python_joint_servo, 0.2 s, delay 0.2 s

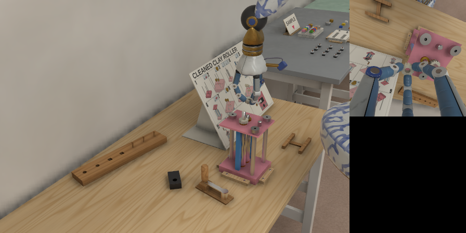R joints -30 23 12 115 -7 42 -63, 375 259 232, 0 0 -100, -31 95 0, 20, tips 0 -19 146, 16 9 146, -16 9 146. Torso joints 585. Base. Camera -532 914 785, 80 -35 -48, -42 -91 -5
arm.servo_j([-0.517, 0.407, 0.202, 2.015, -0.116, 0.728, -1.092])
arm.gripper.move(0.020)
arm.move_thumb(0.000, -0.019, 0.146)
arm.move_index(0.016, 0.009, 0.146)
arm.move_middle(-0.016, 0.009, 0.146)
torso.move(0.585)
base.move(0.000, 0.000, 0.000)

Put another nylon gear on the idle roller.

arm.servo_j([-0.549, 0.442, 0.272, 2.008, -0.167, 0.714, -1.217])
arm.gripper.move(0.006)
arm.move_thumb(0.000, -0.011, 0.142)
arm.move_index(0.006, 0.004, 0.140)
arm.move_middle(-0.005, 0.003, 0.140)
